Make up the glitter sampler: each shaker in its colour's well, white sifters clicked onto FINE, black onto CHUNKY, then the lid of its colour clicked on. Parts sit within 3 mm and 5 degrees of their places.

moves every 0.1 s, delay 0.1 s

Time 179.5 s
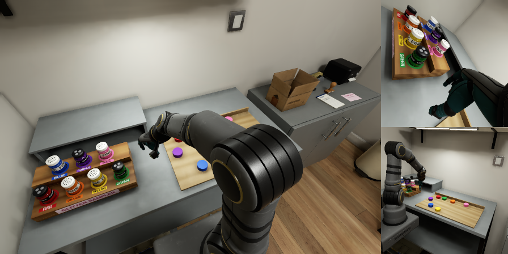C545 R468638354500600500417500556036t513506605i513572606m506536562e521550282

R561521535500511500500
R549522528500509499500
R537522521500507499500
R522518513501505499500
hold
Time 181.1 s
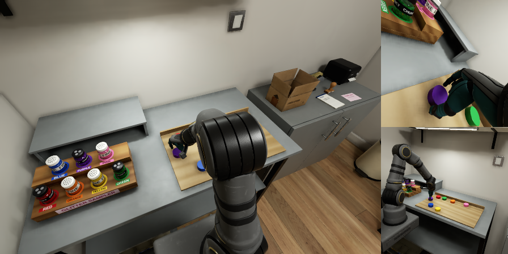C545 R488654364500600500425500566030t513510605i513569606m506536562e516554292

R499498500t500506500i500491500
R494489499t500502499i501495499
R485478497499499500500t500508498i501491498m500500498
R468467493499497501500t501513497i502487497m500500497
R452460489499495500500t501514498i501488498
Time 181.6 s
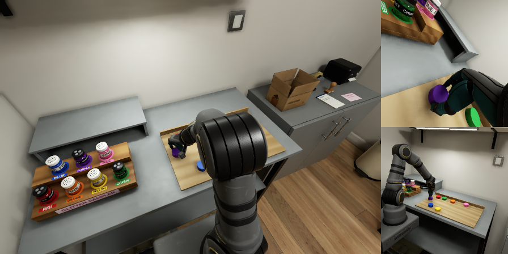C545 R485651364500600500425500566025t513513604i513564605m506536561e517552289

R438456486500494500500t501515498i501486498m500500497
R429455484500493500500m500500497
R423456484500493500500i502486497
R421459483500492501500m500500497
R419462482500492501500
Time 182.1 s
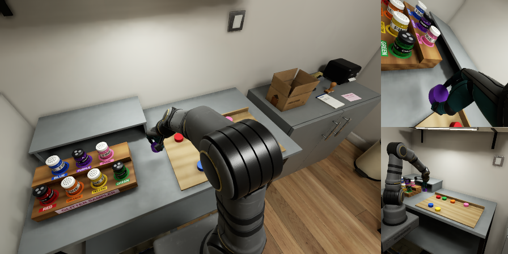C545 R462635359501600500420501559024t513514604i513564605m506536557e516551284

R418464481500492501500
R417466481500492501500m500500498
R416469481500492500500
R415474481500492500500e455517505
R415480481500492500500e451522505
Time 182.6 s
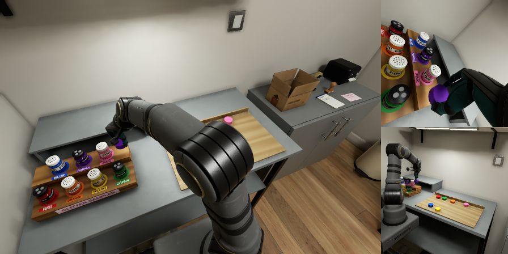C545 R431622352500600500414500551024t513513604i513564605m506536554e504555286

R420489481500493501500t502515498m500501499e451526506
R428499483500494501500
R445510487500495501500
R462518491500496501500
R479517495
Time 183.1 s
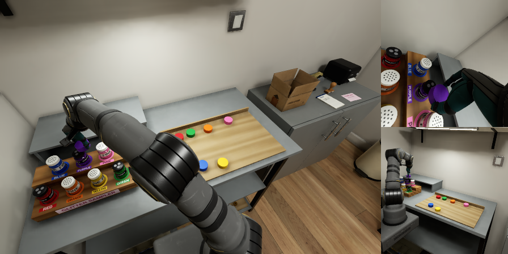C545 R404620346501600500410501543025t513513605i513564605m506537553e488565289

hold
hold
hold
hold
hold
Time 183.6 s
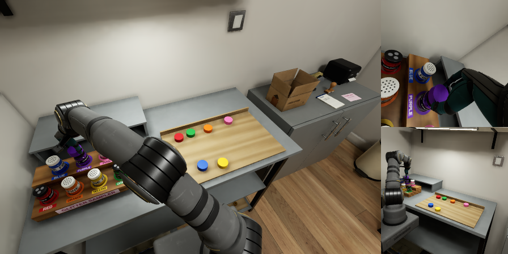C545 R400624345500600500409500542025t513513605i513564605m506537553e487566289

R501500501
R501502502
R501504503
R501506503
R501507502
R501508501
R501508501
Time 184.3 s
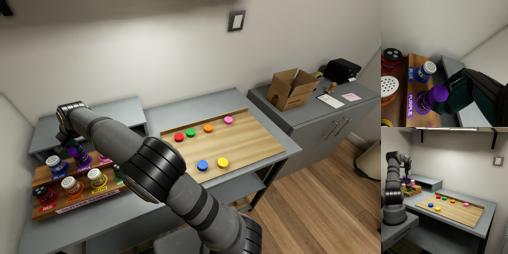C545 R400625345500600500409500542025t513513605i513564605m506537553e486566290

R501499501
hold
hold
hold
hold
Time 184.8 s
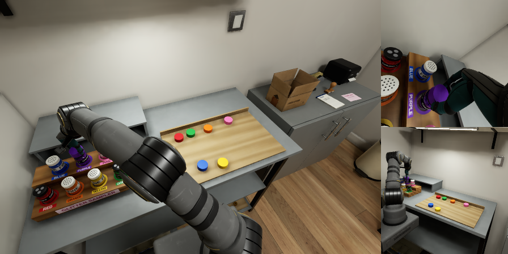C545 R400626345500600500409500542025t513513605i513564605m506537553e486566290

hold
R501497500
R501494500
hold
R501495501
hold
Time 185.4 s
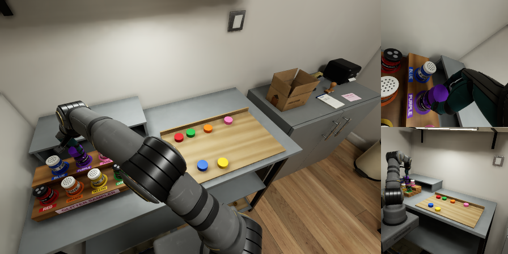C545 R400624345500600500409500542025t513513605i513564605m506537553e487566290

hold
hold
hold
R500500500500500498500
R500502500500500495500
R500504500500500493500
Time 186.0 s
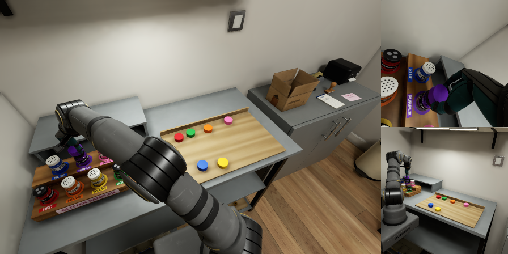C545 R400624345502600500409501542025t513513605i513564605m506537553e486567290

R500506501
R500507501
R501508500
R501508500
R501508500
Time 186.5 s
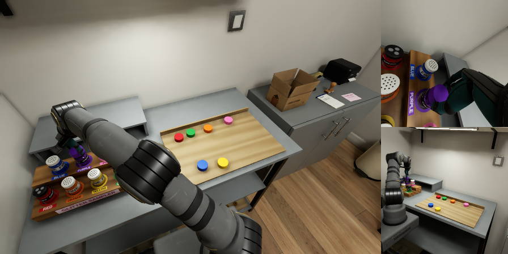C545 R400627345507600500409506542025t513513605i513564605m506537553e484569290

R501507500
R501506501
hold
hold
hold
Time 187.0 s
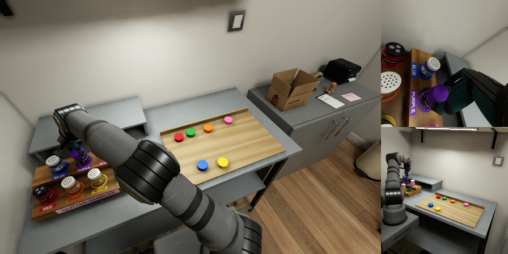C545 R400629345506600500409506542025t513513605i513563605m506537553e484569290

Rt501513498i500489498
Rt500505499i500495499
Rt500499500i501500500
Rt500499500i501501500
Rt500499500i500502500
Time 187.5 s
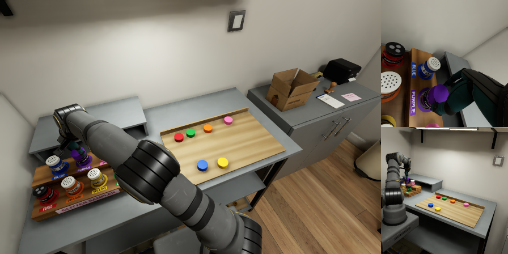C545 R400629345506600500409506542027t513511605i513565605m506537553e484569290

Rt500498500i500502500
Rt500496500i500504500
Ri500504500m500499504
Rt500498500m500498506
Rm500499507
R501498500t500499500i500502500m500500505
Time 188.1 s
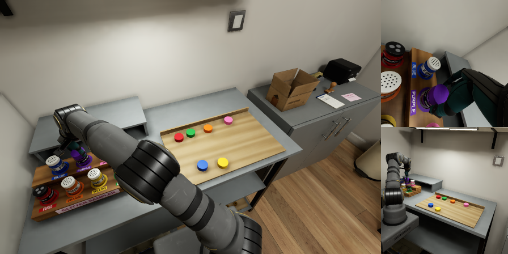C545 R400629345507600500409506542032t513508605i513570605m506536558e484569290

R501491500m500501504
R501482500499500500500
R503479500
R506482498
R514490494
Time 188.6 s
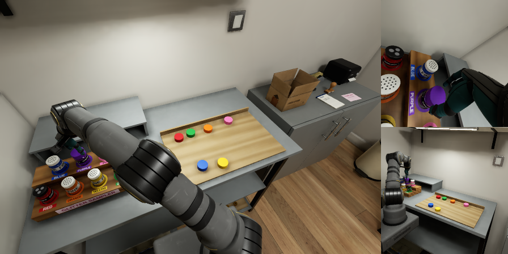C545 R400624345507600499409506542034t513507605i513571605m506537562e485568290

R523497490
R524502490
R519505492
R511510496
R505515498
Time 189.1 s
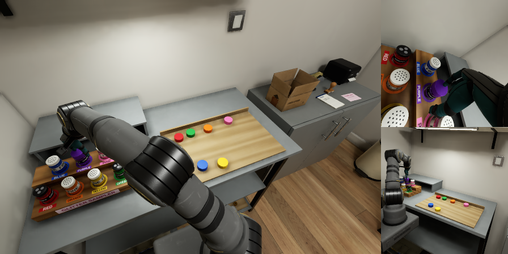C545 R407625342506600499409506542034t513507605i513571605m506537562e490563287

R503518500
R502521500
R502521501i500500501
hold
hold
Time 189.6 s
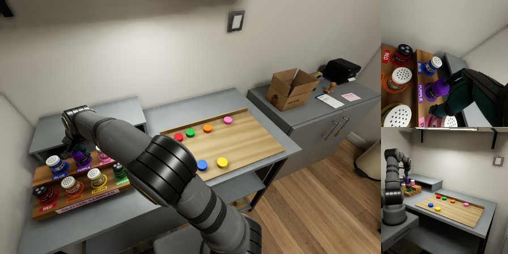C545 R406624341502600501409502541035t513507605i512572604m506537562e491560288

hold
R501507501
R503495502t500499500i501501502
R512488507
R524484514i501502501
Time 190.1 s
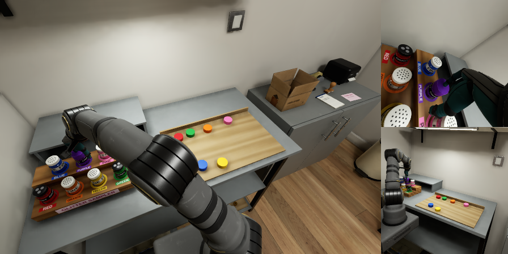C545 R407625342504600500409504541035t513507605i513572606m506537562e491562287

R542485524499502498500i500501500
R557490531500503500500
R567498537500503501500i499500499
R572505540500504501500
R574511541500504501500
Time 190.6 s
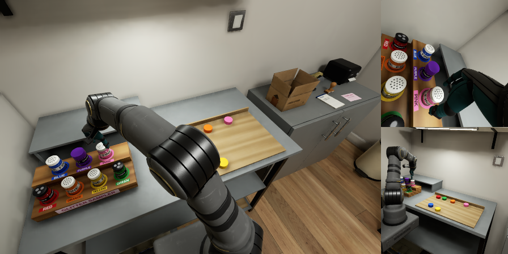C545 R427622352505600499410505544036t513506605i513573606m506537562e502557288

R574516541500504501500
R573521541500504501500e518496508
R572525540500504502500
R571528540500504502500
R571530540500504502500
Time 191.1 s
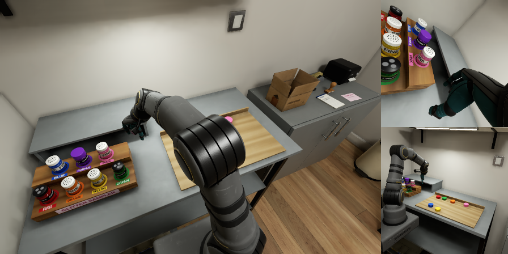C545 R453630367503600499413503549036t513506605i512573605m506537562e509555292

R570531539501504501500
R570531539501504501500
R566529536501504501500
R561527534
R549526527500503501500
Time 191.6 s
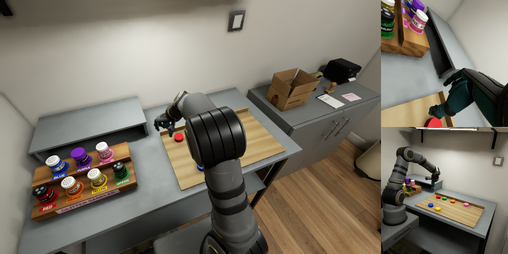C545 R478641381501600500415501553036t513506605i512573605m506537562e512558301

R536526520
R521520512
hold
R504505502
hold
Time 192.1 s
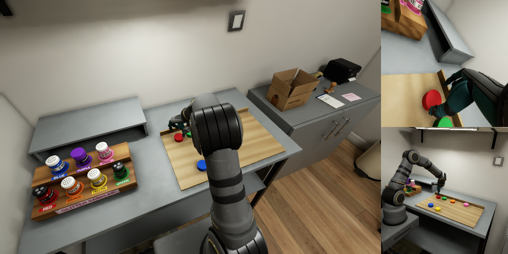C545 R487648386500600499416501554036t513506605i512573605m506537562e513561307

hold
hold
hold
hold
R500500500
R499501500
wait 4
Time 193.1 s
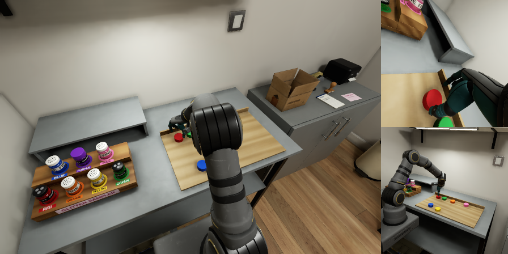C545 R487648386500600499416501554036t513506605i512573605m506537562e513561307

R502508500
R503516499
R503520499e497506507
R502519499t500502500i500497500e496505507
R501512500t500508500i500492500e497504504
Rt500511500i500488500e498502502
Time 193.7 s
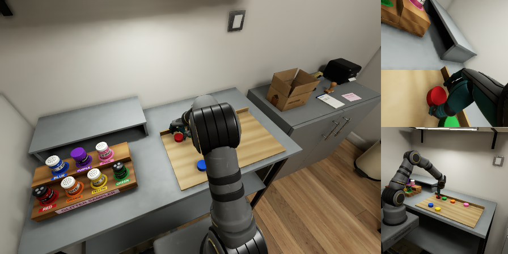C545 R488653386500600499416501554035t513507605i512572605m506537562e512563310

R501502500t500511500i500488500
R500498500t500506500i500491500
R495489496t500502499i501496499
R487480491t501508498i502491498m500500498
R472471481501498500500t501513497i502488497m500500497
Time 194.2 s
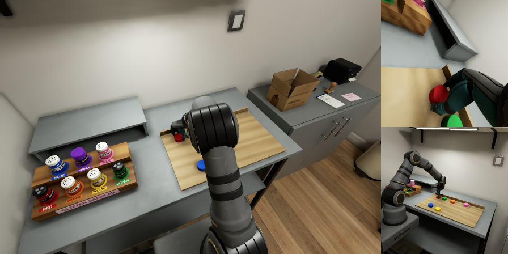C545 R487653385500600499416501554026t513512605i512564606m506537562e512562308

R457467471501496500500t501514498
R444465462500494500500t501515498i501486498m500500497
R437464457500493501500m500500497
R434463455499492500500
R433463454500492501500m500500497
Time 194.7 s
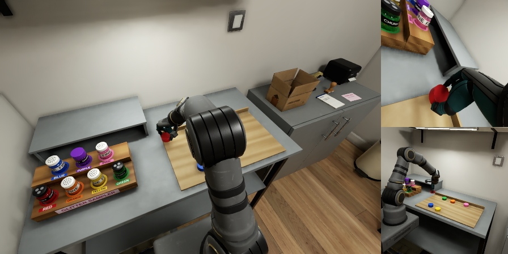C545 R470641374500600500413500550024t513513604i513564605m506537557e512556296

R433463454500492500500
R432464453500492500500
R431466453500492500500i502486497m500500498
R430469452499492500500
R429473452499493501500
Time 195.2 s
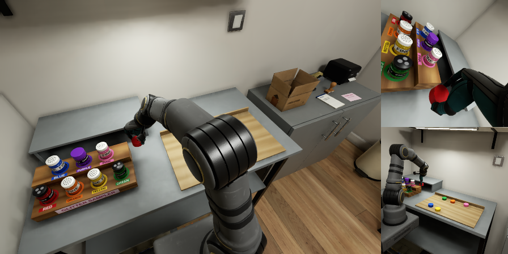C545 R445628357501600500409500540025t513513604i513563605m506537554e511553288

R429477451499493501500m500501499
R428483450500493501500
R427489450500492501500e469510493
R426497449500492500500
R426503449500492500500
